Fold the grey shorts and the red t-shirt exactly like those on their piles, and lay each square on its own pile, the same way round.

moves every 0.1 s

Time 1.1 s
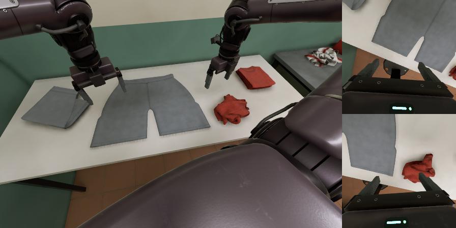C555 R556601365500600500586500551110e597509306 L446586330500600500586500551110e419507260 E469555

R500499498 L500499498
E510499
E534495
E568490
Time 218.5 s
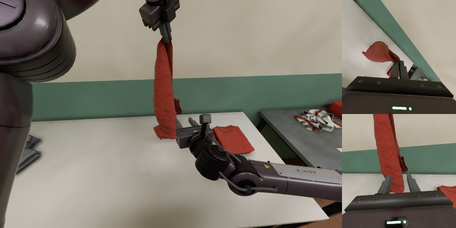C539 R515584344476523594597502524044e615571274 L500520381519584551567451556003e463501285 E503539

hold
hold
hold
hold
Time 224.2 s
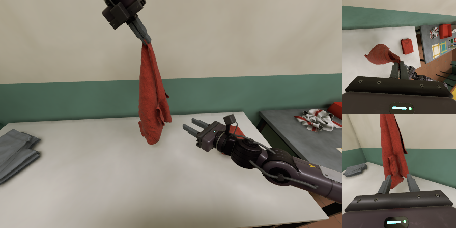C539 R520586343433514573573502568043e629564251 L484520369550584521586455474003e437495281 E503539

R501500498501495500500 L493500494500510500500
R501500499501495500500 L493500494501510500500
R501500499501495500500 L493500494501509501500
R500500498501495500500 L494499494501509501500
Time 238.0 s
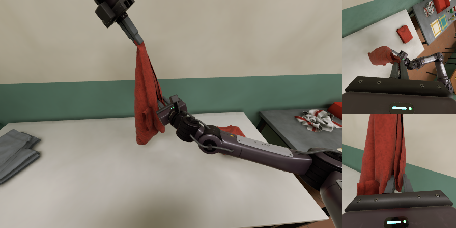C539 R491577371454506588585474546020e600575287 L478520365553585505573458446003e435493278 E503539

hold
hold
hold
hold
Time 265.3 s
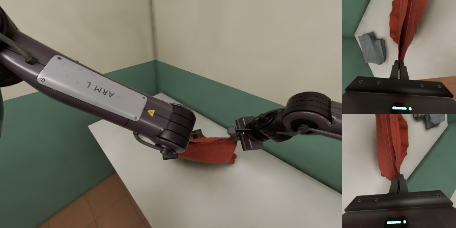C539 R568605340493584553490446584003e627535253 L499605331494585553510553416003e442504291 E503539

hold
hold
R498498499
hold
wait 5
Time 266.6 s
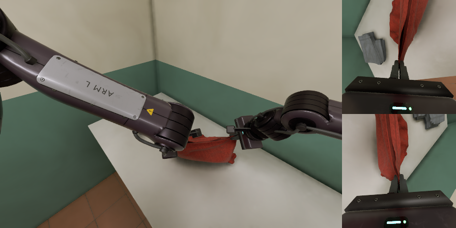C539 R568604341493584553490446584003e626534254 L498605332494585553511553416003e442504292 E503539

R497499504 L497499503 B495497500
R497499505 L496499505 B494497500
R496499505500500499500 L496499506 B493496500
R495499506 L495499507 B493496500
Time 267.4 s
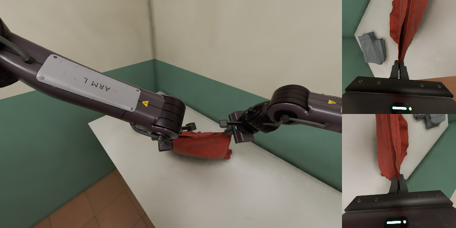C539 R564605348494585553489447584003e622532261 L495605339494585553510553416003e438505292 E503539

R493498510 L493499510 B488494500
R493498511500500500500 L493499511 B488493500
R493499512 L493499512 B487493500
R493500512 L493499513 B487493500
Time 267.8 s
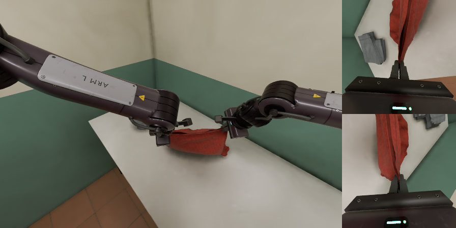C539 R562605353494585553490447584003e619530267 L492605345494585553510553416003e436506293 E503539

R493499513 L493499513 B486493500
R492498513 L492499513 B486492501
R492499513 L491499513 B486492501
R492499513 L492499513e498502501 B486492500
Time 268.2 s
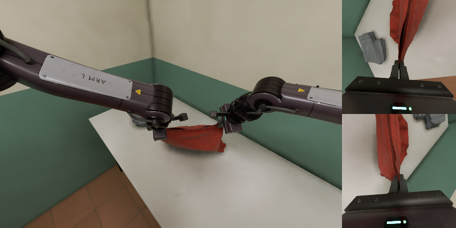C539 R559605360494585553489447584003e615529272 L489605351494585553510553416003e434508294 E503539

R492499514e487495513 L492500514 B485492500
R492499514 L492499514 B485492500
R492498514 L492499513 B485492500
R492499514 L492499514 B485492500
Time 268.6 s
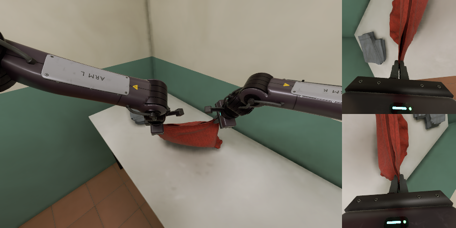C539 R556604366494585553489447584003e610528277 L486605358494585553510553416003e432508294 E503539

R492499514 L492499514 B485492501
R492499513 L492499514 B485492501
R492499513 L492499513 B486493500
R493498513 L492499513 B486493500
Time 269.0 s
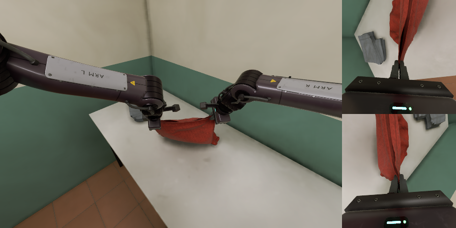C539 R553604373494585553489447584003e605528282 L483604364494585553510553416003e431510294 E503539

R493498513 L492499513 B486493500
R493499512 L492500512e503503503 B487493500
R493499511 L493499511 B488493500
R494499511 L494498512 B488493501
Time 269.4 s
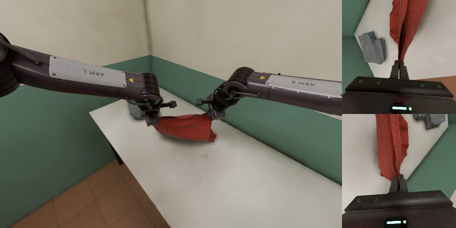C539 R550604379494585553489447584003e600528286 L481605370494585553510553416003e431511295 E503539

R494499511 L494499511 B488493501
R494499510 L494499510 B489494500
R495499509 L494499508 B490495500
R495499508 L495499508 B490495500
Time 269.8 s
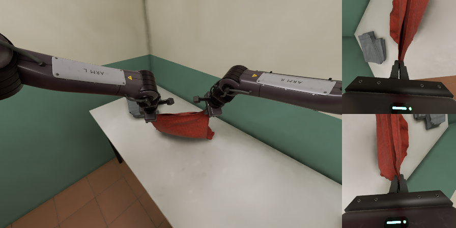C539 R548604384494585553490447584003e596529288 L478605375494585553510553416003e430512295 E503539

R495499507 L495500508 B491495500
R496499506 L496499507 B492496500
R497499506 L497499506 B493497500
R496499505 L496499505 B494497500
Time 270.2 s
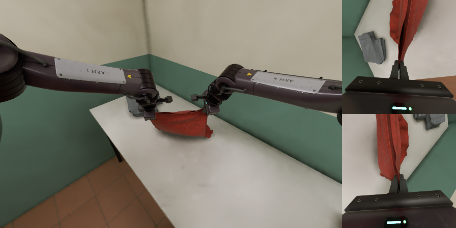C539 R546604387494585553489447584003e593529290 L477605378494585553510553416003e430513296 E503539

R496499504 L496499503 B495497500
R498499503 L497499503 B496497500
R499499501
R499499500 L499499501 B498499500
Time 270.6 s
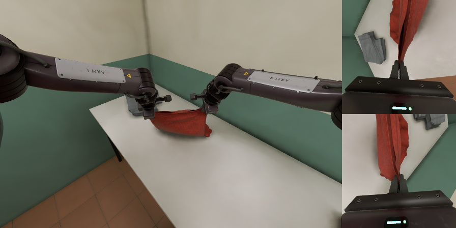C539 R546604388494585553489447584003e592530291 L476604380494585553510553416003e431514296 E503539

R499499500
hold
hold
R500499499
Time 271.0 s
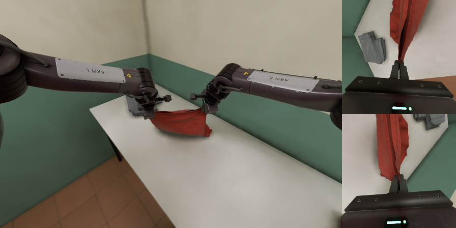C539 R545604389494585553489447584003e592530291 L476605380494585553510553416003e431514296 E503539

hold
hold
hold
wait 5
R502505493 L502505493e499508504
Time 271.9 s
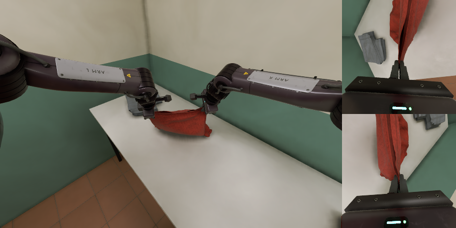C539 R545604389494585553489447584003e592530291 L476605380494585553510553416003e431514296 E503539

R505511488 L504511488e495514507
R507515484501500500500 L506515485501500500500e494517508
R507516483 L507516483e494518508
R508518481 L507518481501500500500e493522509
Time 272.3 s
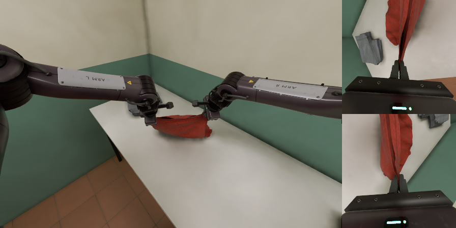C539 R548611383494584554490446583003e597532289 L478611374494584554510554416003e427520298 E503539

R508520479501500500500 L507519480e496520508
R508522477 L508521478501500500500
R509522476 L509522476
R510522475501500501500 L509523475501500500500
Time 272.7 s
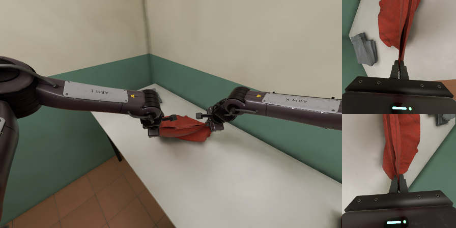C539 R552620374494584555490445583003e605536284 L482620365494584555510555417003e426526301 E503539

R510524474 L509523474501500501500
R509524473502500500500 L509524473502500501500
R509524472504500500500e515510488 L508525472504500500500
R509525470504500500500e517514485 L508525471504500500500
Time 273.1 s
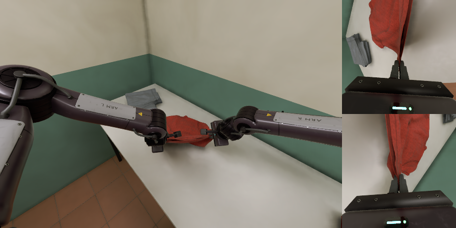C539 R555630364493582557490443582003e613540278 L486630355493582557509557418003e430531304 E503539

R508524471504500501500e519523483 L508525470504500500500
R508525471504500501500 L508524471504499500500
R508523471504500500500e516521480 L508523471504499501500e525518507
R507521472504500500500e515521479 L506521472504500501500e528518506
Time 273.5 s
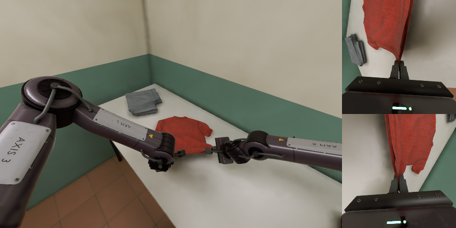C539 R560642350493578562491437577003e621550269 L490642342492578562509562423003e439538307 E503539

R506520473505500501500e514521477 L506520474505500501500e526519504
R505518475505500501500e512520478 L505518475505500500500e525522504
R504516476504500500500e510518479 L504517475504500500500e529517501
R503514478504499500500e508516481 L503515477504500501500e530514499
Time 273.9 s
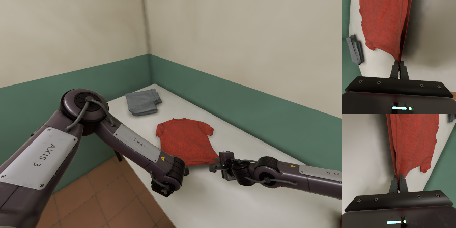C539 R562651339492574567491433573003e626558259 L492650331492574567509568427003e451546309 E503539

R503513479504500501500e506514482 L503513479504500501500
R503510480504500500500e504512485 L503510481503500500500
R502508482503500500500e503509488 L502508482503500500500e524512496
R501507484 L501507483e527504493
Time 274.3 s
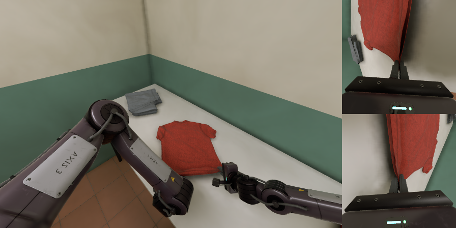C539 R564656331492570571492429570003e629563252 L494655323492570571508571430003e462553307 E503539

R501506485502500500500 L500506485502499500500e524505493
R500505487 L500505487e517506495
R500504488501500500500e501506492 L500505488501500501500e516507495
R500502490 L500503490e516501494
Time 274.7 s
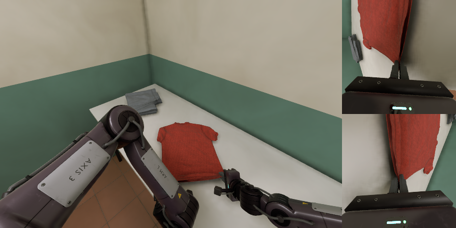C539 R564658325492569572492428568003e629565249 L494658317491569572508572432003e471555305 E503539

R500502491501500500500 L499502492501500500500e515498494
R499500495 L499500495
hold
L499500499
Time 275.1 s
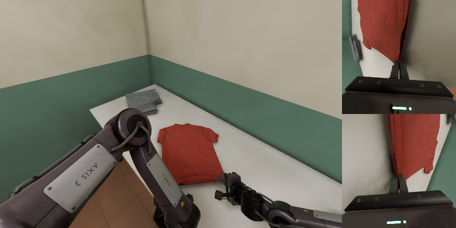C539 R564660323492568573492427568003e629566248 L494660315491568572508573432003e475555303 E503539

hold
L499499499501500500500
R499498499500500500505 L499499499501500500510
R499497499 L499498499500500500506
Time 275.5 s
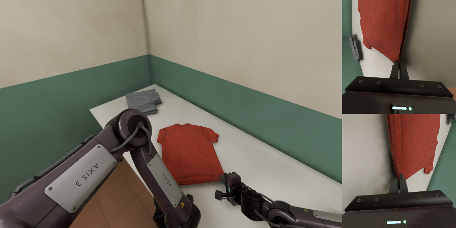C539 R564659323492568572492427568003e629566248 L494659315491568573508573432003e476556303 E503539

R499496499501500500511 L499496499500500500511
R499496499 L499495499e503494500
R499496499500499500506 L500496499501500500507
hold
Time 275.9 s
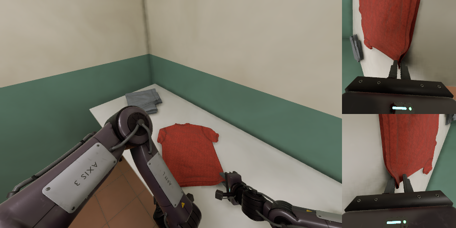C539 R564657323491568573492427568020e630565247 L495657315491568573508573433015e477553303 E503539

L499498499
R499499499
hold
R501498498 L497500498499500499500
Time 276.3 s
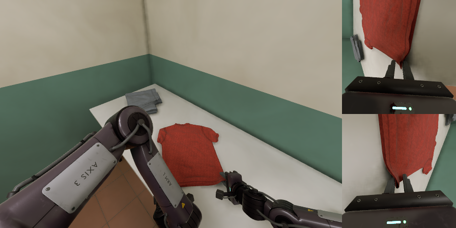C539 R565657323491568573491427568020e630565246 L494657315491568573508574433020e477553303 E503539

R504498497 L495499497498500499500
R507498496 L491498496498500500500
R511497495 L487498495498500500500
R513496494 L484498495498500500500
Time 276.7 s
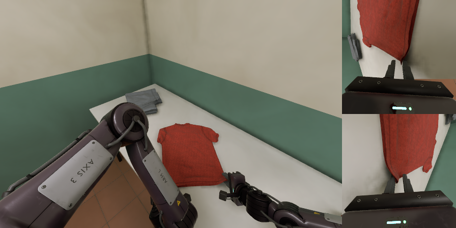C539 R568656322491568573491427568020e631563242 L491657314491570571508571430020e473551304 E503539

R515495494 L483497496498500500503
R514495495 L483496497498500499500
R513494496499501500506 L483496498497500499507e484485504
R511492498496502500500 L484494500494502500500e475478505
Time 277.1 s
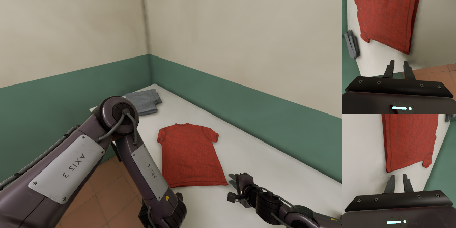C539 R574655320491569572492427568020e633560235 L484655313492573568509569428027e467548306 E503539

R509490499492503500511 L485491502492504500504e459474506
R508486499490504500500 L485487503490504500500e444471504
R509482499490505499515 L484482504490504500505e434472499
R509478498490505499500 L484477505490505499500e425476491
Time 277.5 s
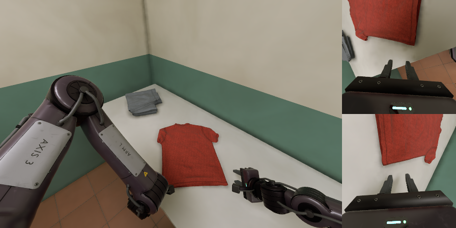C539 R579649320495577563496437577035e633557231 L477650315495581558504558419036e445536307 E503539

R509475498490505499505 L484474507490505499505e420481482
R508472499489504500500 L483471509491505499500e421489474
R509471500489504500505 L482468510491505500504e428497469
R509468501489505499500 L482466511490505500500e437501466
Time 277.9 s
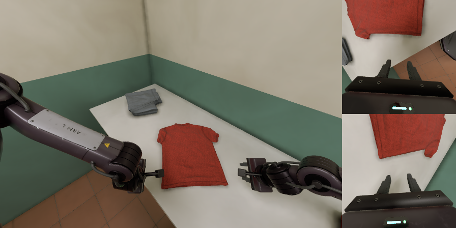C539 R583638320499585552501448585045e634554232 L472639318500588547499547412045e412530297 E503539

R507470501490505499500 L483468510491504500500e456499470
R503482501494503499500 L489481506495502500500e479497483
R500495500
R500500499 L500499500
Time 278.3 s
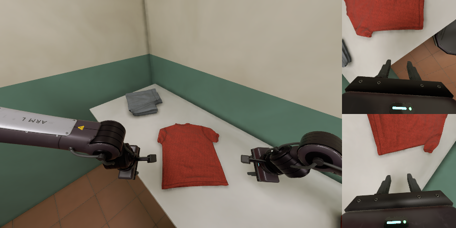C539 R585629321502590543505457590045e634553237 L467629321502593537495538407045e400530289 E503539

hold
hold
R499499499
B500501498
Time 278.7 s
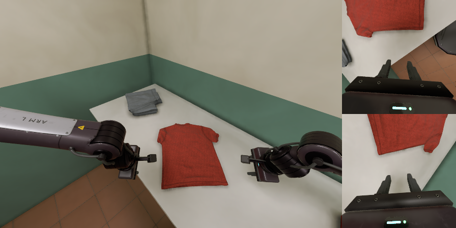C539 R585629321502590543505457590045e633553237 L466629322502593538495538408045e400530289 E503539

B501505492
B503511485
B505517477
B507522470
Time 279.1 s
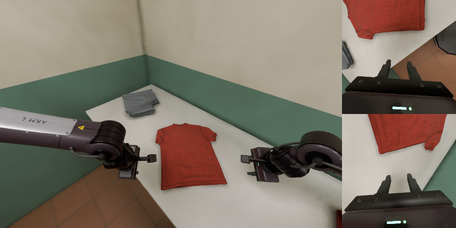C539 R585629321502590543505457590045e632553238 L466629322502593538495538408045e399530289 E503539

B508527462
B509531456
B511535449
B512539443
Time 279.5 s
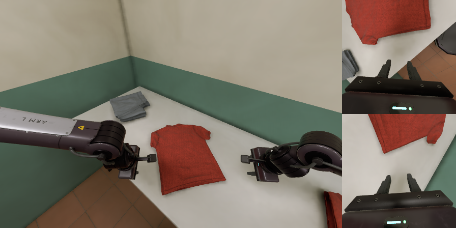C539 R585629321502590543505457590045e633553238 L466629322502593538495538408045e400530289 E503539

B514543438
B515546434
B516548429
B517551425
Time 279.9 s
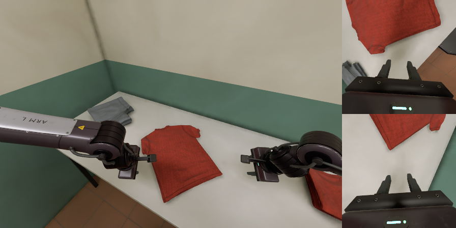C539 R585629321502590543505457590045e633553238 L466629322502593538495538408045e400530289 E503539

B518554422
B519555420
B519556419
B519556418
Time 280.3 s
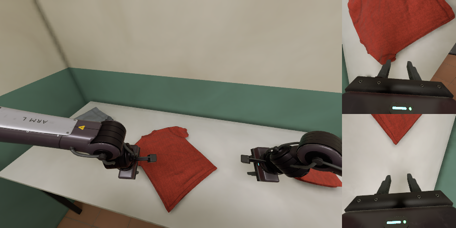C539 R585629321502590543505457590045e631553235 L466629322502593538495538408045e399530293 E503539

B520557418
B520556418
B519555420
B518553422
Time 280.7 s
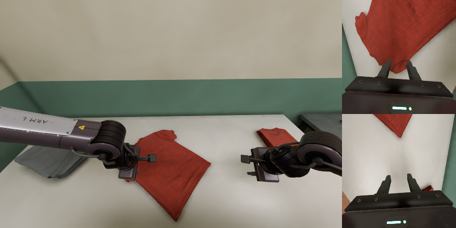C539 R586629321502590543505457590045e634553237 L467629322502593538495538408045e400530289 E503539

B517552425
B516549428
B515547432
B514544437
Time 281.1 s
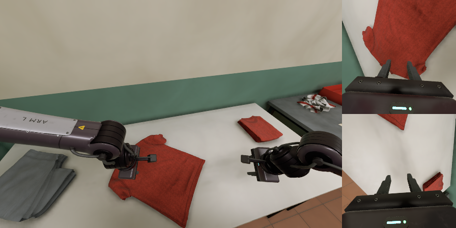C539 R586629321502590543505457590045e634553237 L466629322502593538495538408045e400530289 E503539

B513540443
B512536448
B510531454
B508527461
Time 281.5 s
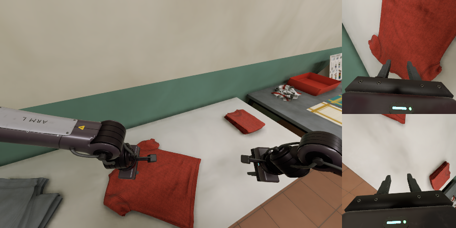C539 R586629321502590543505457590045e634553237 L467629322502593538495538408045e401530289 E503539

B506522468
B505518475
B503512482
B502507490
